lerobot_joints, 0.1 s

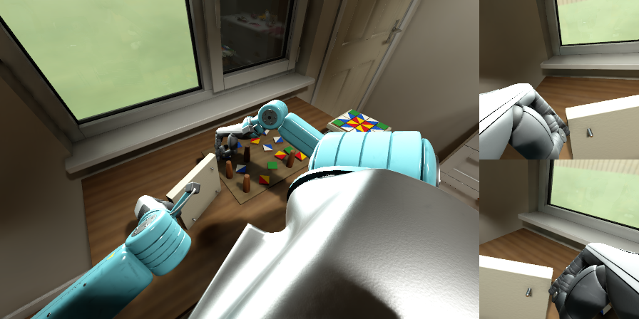R joints -18 42 34 121 70 -67 22, 387 -386 944, 11 52 -84, 98 -22 0, 0, tips 21 44 80, 17 48 124, 6 43 74. L joints 63 -6 -89 103 11 -93 124, 386 -181 943, 12 -52 -85, -97 -23 0, 0, tips 21 -44 80, 17 -47 124, 6 -43 74. Torso joints 327. Base. Head -57 47. Camera 104 -68 1383, 37 -58 -73, -84 -54 0
{"right_j1.pos": -17.5, "right_j2.pos": 41.5, "right_j3.pos": 33.7, "right_j4.pos": 121.3, "right_j5.pos": 70.0, "right_j6.pos": -67.0, "right_j7.pos": 22.5, "right_grip.pos": 0, "right_thumb_x.pos": 20.7, "right_thumb_y.pos": 43.6, "right_thumb_z.pos": 80.4, "right_index_x.pos": 17.2, "right_index_y.pos": 47.8, "right_index_z.pos": 124.4, "right_middle_x.pos": 6.3, "right_middle_y.pos": 43.4, "right_middle_z.pos": 74.3, "left_j1.pos": 62.5, "left_j2.pos": -6.0, "left_j3.pos": -89.0, "left_j4.pos": 102.7, "left_j5.pos": 10.7, "left_j6.pos": -92.6, "left_j7.pos": 123.7, "left_grip.pos": 0, "left_thumb_x.pos": 20.8, "left_thumb_y.pos": -44.0, "left_thumb_z.pos": 80.4, "left_index_x.pos": 17.4, "left_index_y.pos": -46.7, "left_index_z.pos": 124.0, "left_middle_x.pos": 6.2, "left_middle_y.pos": -43.3, "left_middle_z.pos": 74.3, "t1.pos": 326.6, "forward.pos": 0.0, "left.pos": 0.0, "turn_left.pos": 0.0, "pan.pos": -57.5, "tilt.pos": 46.6}

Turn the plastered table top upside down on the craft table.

{"right_j1.pos": -16.3, "right_j2.pos": 41.7, "right_j3.pos": 31.2, "right_j4.pos": 121.0, "right_j5.pos": 70.1, "right_j6.pos": -66.8, "right_j7.pos": 23.0, "right_grip.pos": 0, "right_thumb_x.pos": 20.7, "right_thumb_y.pos": 43.8, "right_thumb_z.pos": 80.1, "right_index_x.pos": 18.2, "right_index_y.pos": 45.0, "right_index_z.pos": 122.4, "right_middle_x.pos": 5.5, "right_middle_y.pos": 43.7, "right_middle_z.pos": 74.8, "left_j1.pos": 62.5, "left_j2.pos": -6.9, "left_j3.pos": -88.8, "left_j4.pos": 100.5, "left_j5.pos": 10.9, "left_j6.pos": -90.3, "left_j7.pos": 123.3, "left_grip.pos": 0, "left_thumb_x.pos": 21.5, "left_thumb_y.pos": -44.7, "left_thumb_z.pos": 80.7, "left_index_x.pos": 17.4, "left_index_y.pos": -49.2, "left_index_z.pos": 124.0, "left_middle_x.pos": 6.2, "left_middle_y.pos": -43.3, "left_middle_z.pos": 74.2, "t1.pos": 326.4, "forward.pos": 0.0, "left.pos": -0.1, "turn_left.pos": 0.0, "pan.pos": -57.5, "tilt.pos": 46.6}
